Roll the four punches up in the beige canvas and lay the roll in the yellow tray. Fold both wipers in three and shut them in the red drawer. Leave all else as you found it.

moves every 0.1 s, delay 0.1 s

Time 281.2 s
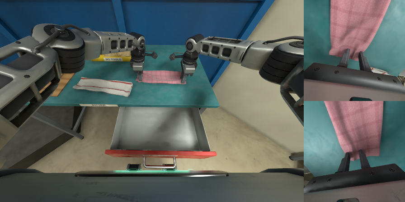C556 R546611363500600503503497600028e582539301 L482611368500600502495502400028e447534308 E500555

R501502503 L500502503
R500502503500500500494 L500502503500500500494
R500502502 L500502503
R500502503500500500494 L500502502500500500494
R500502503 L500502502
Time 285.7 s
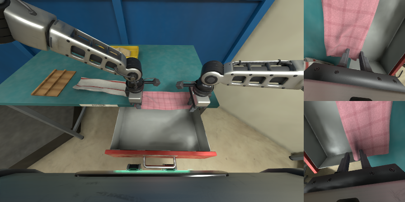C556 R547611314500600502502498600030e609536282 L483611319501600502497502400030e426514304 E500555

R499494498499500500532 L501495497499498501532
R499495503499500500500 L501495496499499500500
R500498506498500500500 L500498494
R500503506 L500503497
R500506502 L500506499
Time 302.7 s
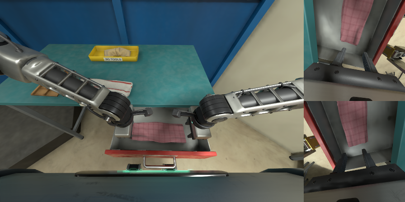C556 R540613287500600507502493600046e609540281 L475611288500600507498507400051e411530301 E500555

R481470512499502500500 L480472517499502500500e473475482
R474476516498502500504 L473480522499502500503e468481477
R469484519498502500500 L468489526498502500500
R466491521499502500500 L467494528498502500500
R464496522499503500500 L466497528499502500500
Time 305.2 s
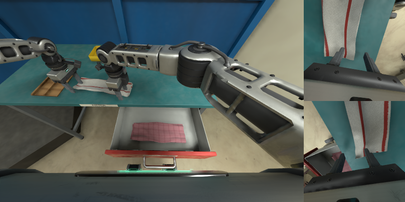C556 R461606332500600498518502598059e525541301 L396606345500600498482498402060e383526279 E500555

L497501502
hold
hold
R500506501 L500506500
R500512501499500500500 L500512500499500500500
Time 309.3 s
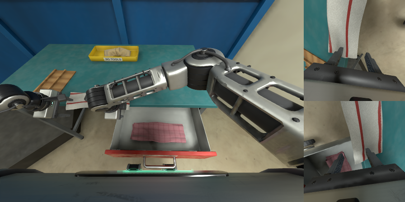C556 R461612314501590543503457590070e531544302 L396612316500591543496543410071e368532234 E500555

R500504504516500500500 L499504503516500500500
R500504503516500500500e492512494 L500504504517499500500
R500504505515500500504e494519493 L501504505515500500503
R500503511509500500500 L501502511509501500500e498498508
R500501517 L500500517504500500500e498496519
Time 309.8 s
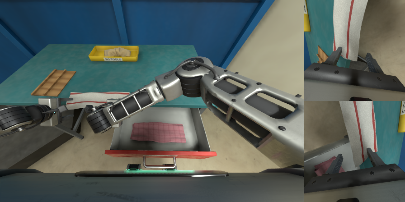C556 R461614316501575566503434575074e526548299 L396614318501575566497566425074e368534227 E500555

R501500520 L501500520e499497522
R500499518500500500494 L500499519500500500494
R500497512 L499497512
R500496506 L500496506
R500497502
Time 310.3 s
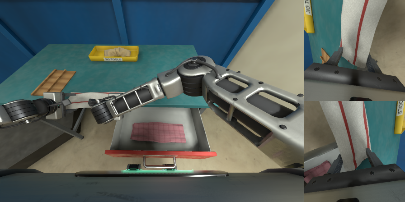C556 R462614324501574567503433574068e528548300 L396614326502574567497567426068e368533236 E500555

hold
hold
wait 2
R500496500 L499496500
R500492500500500500493 L499492500500500500493
R500492499 L500491499
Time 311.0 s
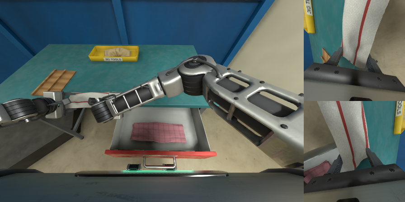C556 R462613325501574567503433574068e528547300 L396613327501574567497567426068e368533236 E500555

R501493498500500500489 L501493497500500500490
R500494496 L500495496
R500496496500500500488 L500496496500500500488
R500497495 L500497496
R500498495500500500488 L500498496500500500488
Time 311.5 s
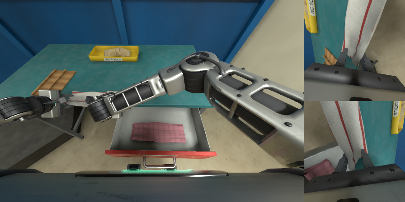C556 R462609323501574567503433574039e528546301 L396609325501574567497567426039e368532232 E500555

R499500496 L500500496
R499502497500500500488 L500501496500500500488
R500503497 L500502497
R501503496500500500485 L500503497500500500493
R500504496 L500505496500500500493
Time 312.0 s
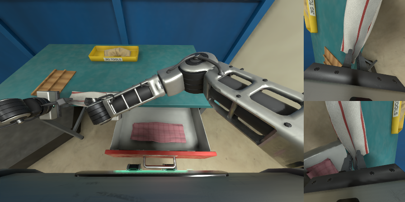C556 R462609321501574567503433574015e528546300 L396609323501574567497567426015e368532230 E500555

R500505496 L500505496500500500495
L500503497
R500502499
hold
hold
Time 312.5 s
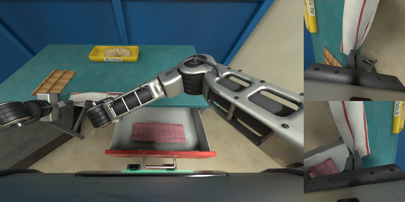C556 R461610320501574567503433574003e527547300 L396610322501573568497568427004e368533229 E500555

R500498499 L499500499
R500495499 L499496498
R500491499 L500493497
R500488498499500500500 L500489498498500500500
R501485497497500500500 L500485498497500500500
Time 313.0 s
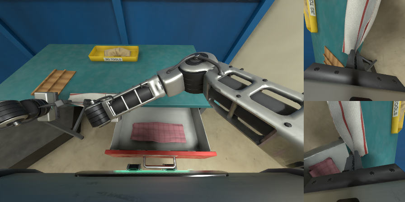C556 R462607319501574567503433574003e528546300 L396607321501574567497567426003e368532227 E500555

R501482498496500499500 L500483498496500500500
R501480497496500499500 L500481497496499500500
R500479496496500500500 L501479496495499500500
R502477496495500500500 L503477496495500500500
R505476496494500500500 L505476496494500500500
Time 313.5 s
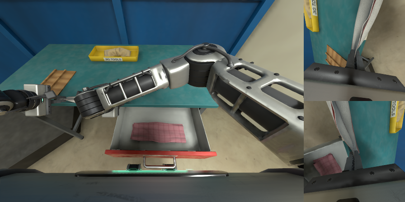C556 R462597318501579561503439579003e530541302 L396597320501579561498561421003e369531223 E500555

R510476496494500500500e513485506 L510476495494500500500
R515478495493500500500 L515478495493500500500
R522483495493500499500 L522483495493500500500
R528488496493500499500 L528488496493500500500
R532494497493500500500 L531494497493499500500
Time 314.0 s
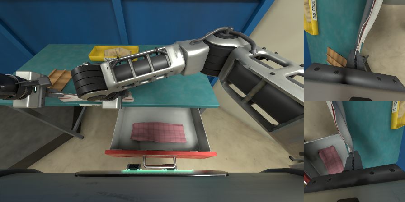C556 R470586315501586551502449586003e538535305 L404586317501586551498551414003e369531225 E500555

R534499497492500500500 L533498497492499500500
R535502497493500499500 L535501497493500500500
R535502498494500499500 L536501497495500500500
R536501498 L537502497497500500500
R537501498 L537502498
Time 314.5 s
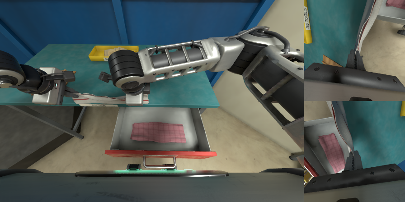C556 R486585313501591542502458591003e556536307 L421585315500591542498542409003e369530242 E500555

R537502499 L537501499
R537502499 L537501499
R538502499e539496490 L538501498e514498542
R538502499 L538501498e518497542
R537501499 L537501498
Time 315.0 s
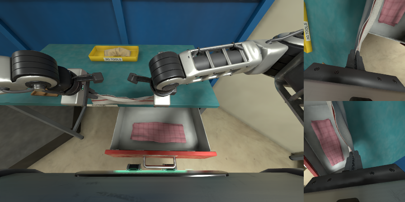C556 R508586312501591541502459591003e577536303 L443586314500591541498541409003e374530263 E500555

R537501498 L537502498
R537501499 L536501499
R536502499 L536502499
R534505498 L535504498
R532508497 L533508497e532503530
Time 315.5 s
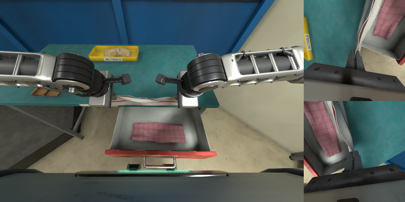C556 R528587312501591541502459591003e598535292 L462587313500591541498541409003e388531284 E500555

R529514496 L528514496
R524519496 L523519495
R517523495e516506482 L517523494
R510526494 L511526494
R505527494 L505527495
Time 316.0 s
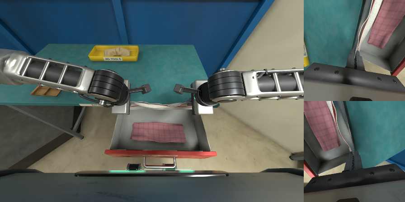C556 R540596309501591541502459591003e611538280 L475596310500591541498541409003e403535296 E500555

R502526495 L501527495
R500524496 L500524495
R500522496 L500522495
R500520496 L500520496
R500519496 L500519496
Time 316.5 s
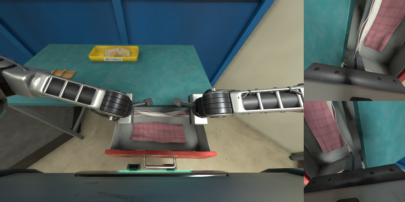C556 R541610307501591541502459591003e611544278 L475610308500591541498541409003e405544296 E500555

R500516496 L500516496
R500514497 L500514497
R500511497 L500511498
R500508499 L500508498
R500505499 L500504499
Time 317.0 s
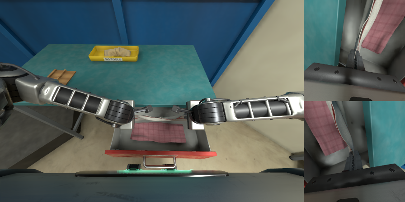C556 R541617305501591541502459591003e610549277 L475617306500591541498541409003e406549296 E500555

hold
R500500500 L500500500
hold
hold
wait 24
R500505500 L500506501
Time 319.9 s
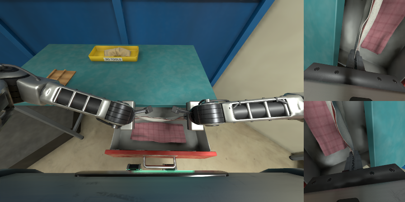C556 R541618305501591541502459591003e610550277 L475618306501591541498541409003e406550295 E500555

R500511501 L500511502
R500514501 L500514501
R500514500 L500513500
R500512497 L500512498
R500511495e500503500 L500511496
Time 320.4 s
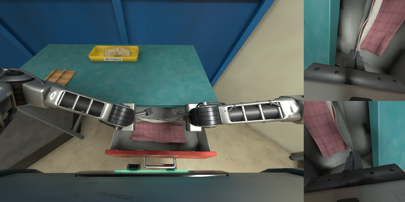C556 R541623305501591541502459591003e609552277 L475623306500591541498541409003e407552295 E500555

R500510492e499503500 L500511491
R500510489 L500511488
R500513486 L500513486
R500516484 L500515484
R499518483499500500500 L499517483499500500500
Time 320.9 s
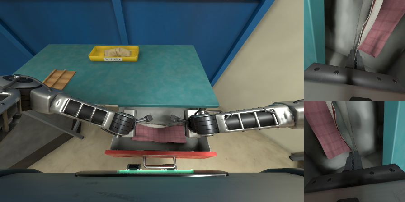C556 R541629300501591541502459591003e609555276 L475629302501591541498541409003e408557293 E500555

R499519483497500500500 L499519483497500500500
R500518484493500501500 L500519484493500500500
R500517485490500501500 L500518485490500500500
R500515487488500500500 L500515488489500500500e501500501
R500513490489500500500 L500513490489500500500
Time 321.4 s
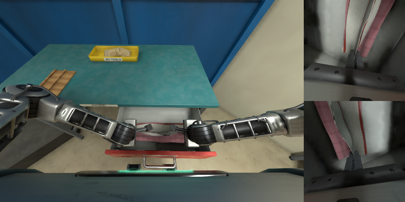C556 R541639292500594533502467594003e608560274 L475639293500594533498533406003e409563291 E500555

R500507495493500500500 L500507494492500499500
R500502498
L500500500
hold
hold
hold
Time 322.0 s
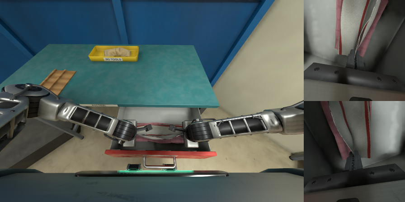C556 R541642289500597523502477597003e607560275 L475642290501597522498522403003e409562291 E500555

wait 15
R500501497497500500510 L500500497497500501510
R500501495494500500516 L500500494494500501516
R500500495493500500500 L500500494493500500500
R500500495493500500509 L500500495493500500509
R500500494493500500500 L500500494493500500500
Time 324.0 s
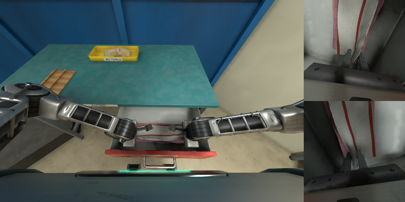C556 R541643287500599516502484599019e607559276 L475642288500599516498516401019e409562292 E500555

R500501494493500500510 L500501494493500500510
R500501494493500500500e499495505 L500501494493500500500
R500500495493499500500 L500500494493500500500
R500500497
R500500499498500500500
